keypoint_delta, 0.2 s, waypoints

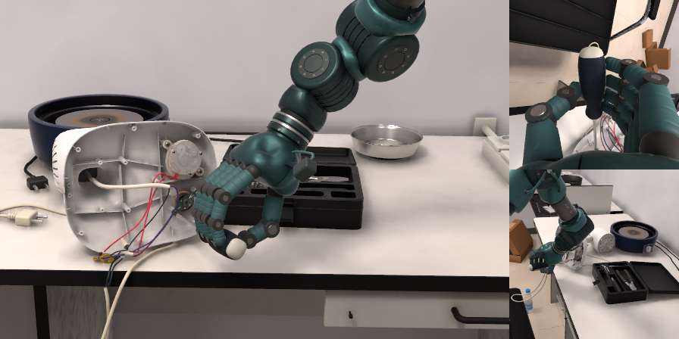R -32 421 953, -52 77 -37, -75 -62 -23, 24, tips 0 -23 145, 35 19 146, 12 20 146, -12 18 146, -35 16 146. Camera 510, 1 33 94, 100 -2 0

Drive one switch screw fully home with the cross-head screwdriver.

R483488494521509509539535513t500527489i500489496m500487496r500490496l500491497
